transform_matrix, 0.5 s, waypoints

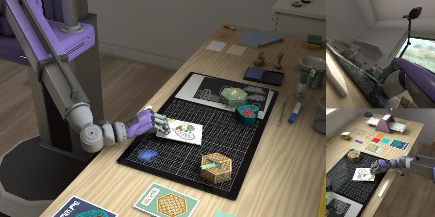R 160 648 28, -58 59 -57, -40 40 82, 1, tips 15 39 122, 21 54 121, 4 55 122, -13 53 119, -28 53 107. Camera 1092 1069 777, -76 -34 -55, -43 90 2
matrix: -0.711 -0.397 -0.580 0.160 -0.703 0.403 0.586 0.648 0.001 0.825 -0.565 0.028; gripper: 0.001; thumb: 0.015 0.039 0.122; index: 0.021 0.054 0.121; middle: 0.004 0.055 0.122; ring: -0.013 0.053 0.119; little: -0.028 0.053 0.107

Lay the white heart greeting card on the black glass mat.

matrix: -0.711 -0.476 -0.517 0.156 -0.703 0.486 0.519 0.652 0.004 0.733 -0.680 0.032; gripper: 0.003; thumb: 0.015 0.038 0.122; index: 0.021 0.056 0.121; middle: 0.004 0.056 0.122; ring: -0.013 0.054 0.119; little: -0.028 0.055 0.107
